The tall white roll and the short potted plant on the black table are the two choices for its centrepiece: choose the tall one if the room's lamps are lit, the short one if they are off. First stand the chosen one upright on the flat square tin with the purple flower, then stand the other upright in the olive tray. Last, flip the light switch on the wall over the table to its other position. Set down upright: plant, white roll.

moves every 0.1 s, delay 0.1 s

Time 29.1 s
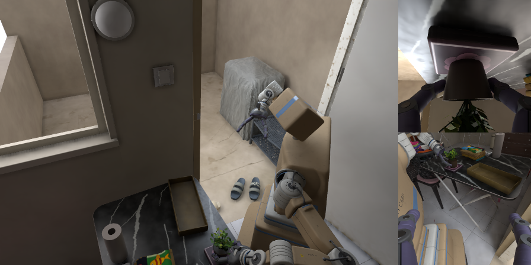C537 R569712534460547421414510550126t500426646i500574647e618711628 L524753398453566559421500438058t500541646i500467647e612714361

L501498500499500501500t500508500i500488500
Lt500520500i500477500
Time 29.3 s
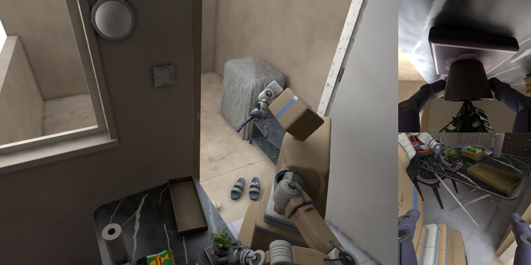C537 R569712534460547421414510550126t500426646i500574647e618711628 L524753398453566559421499438064t500544646i500464647e612714361

L501497500500501501500t500527500i500468500
L502495499t500525499i500473500
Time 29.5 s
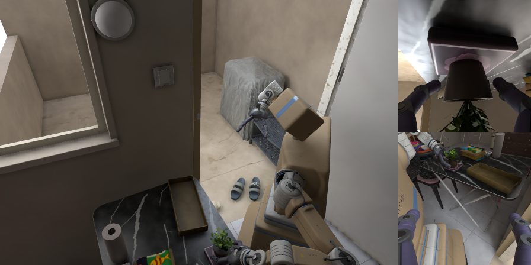C537 R569712534460547421414510550126t500426646i500574647e618711628 L524753398453566559421499438097t500560647i500446648e612714361

L504486497500500500500t500513500i500480499
L506475494500498499500t500505500i500490499
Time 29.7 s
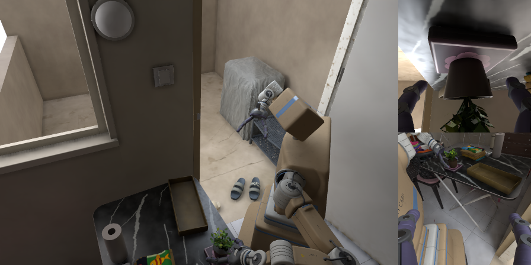C537 R569712534460547421414510550126t500426646i500574647e618711628 L524751397453566559421499439126t500573646i500431647e612713361

L507463491501497499500t500502500
L505454490500495499500t500501500
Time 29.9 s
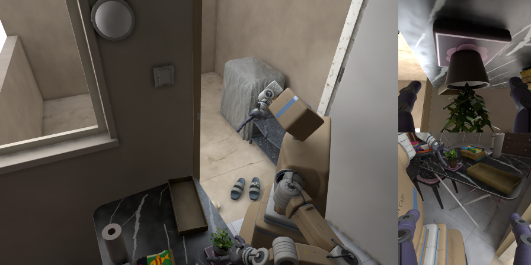C537 R569712534460547421414510550126t500426646i500574647e618711628 L526744395452566558423499437126t500574646i500426646e614710361

L496450493500493499500
L485449497500490498500e482480494
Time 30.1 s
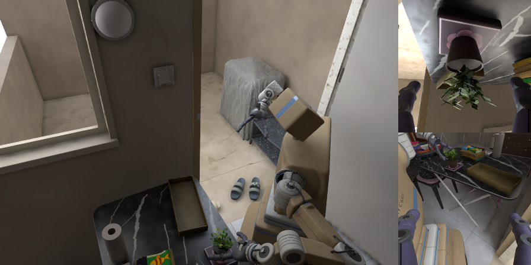C537 R569712534460547421414510550126t500426646i500574647e618711628 L525734393450567555426500433126t500575646i500426646e613705361

L472453503500489498500e469476493
L463459507499489499500e467469495
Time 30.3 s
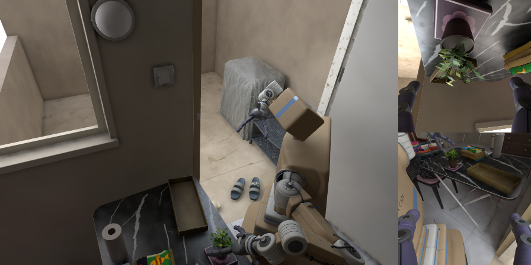C537 R569712534460547421414510550126t500426646i500574647e618711628 L520724393447568551431501427126t500575646i500426646e607700359

L457465510499489499500e464468497
L454469511500488499500
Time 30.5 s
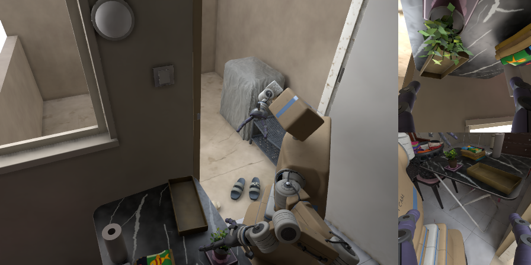C537 R569712534460547421414510550126t500426646i500574647e618711628 L511717395444569546437501422126t500575646i500426646e600693359

L451473511500488499500
L449476510499488499500
